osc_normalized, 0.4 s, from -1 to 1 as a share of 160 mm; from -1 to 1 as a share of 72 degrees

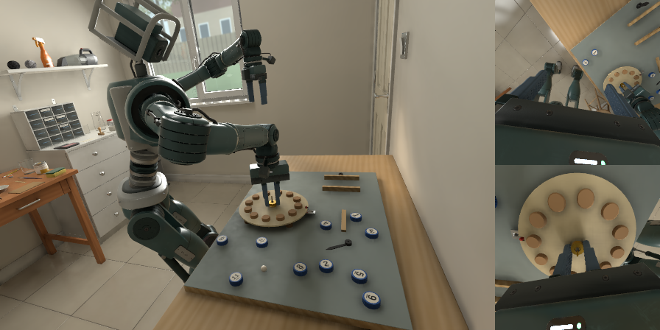R 304 -363 57, 0 0 -100, -95 32 0, 22. L 410 -76 325, 0 0 -100, 0 -100 0, 110. Base. Camera 29 -1015 453, 29 89 -36, 93 -35 -13

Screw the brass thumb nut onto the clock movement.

[0.000, 0.000, 0.000, 0.000, 0.000, 0.000, 0.40, 0.000, 0.000, 0.000, 0.000, 0.000, 0.000, -1.00, 0.000, 0.000, 0.000]
